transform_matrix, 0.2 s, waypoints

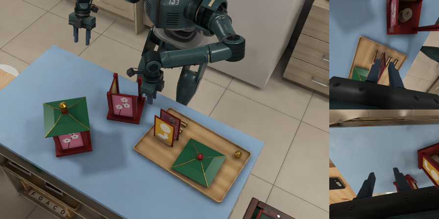R 386 -261 207, 33 9 -94, -25 97 0, 46. L 495 201 216, 1 0 -100, -99 -15 -1, 22. Base. Camera 1278 724 1355, -53 -31 -79, -54 84 3
right matrix: -0.910 -0.245 0.334 0.386 -0.230 0.969 0.087 -0.261 -0.345 0.002 -0.939 0.207; gripper: 0.046
left matrix: 0.149 -0.989 0.008 0.495 -0.989 -0.149 0.002 0.201 -0.001 -0.008 -1.000 0.216; gripper: 0.022
base: 0.000 0.000 0.000

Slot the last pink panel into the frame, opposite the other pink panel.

right matrix: -0.910 -0.245 0.334 0.386 -0.230 0.969 0.086 -0.261 -0.345 0.001 -0.939 0.207
left matrix: 0.045 -0.999 0.005 0.489 -0.999 -0.045 0.009 0.255 -0.009 -0.005 -1.000 0.218
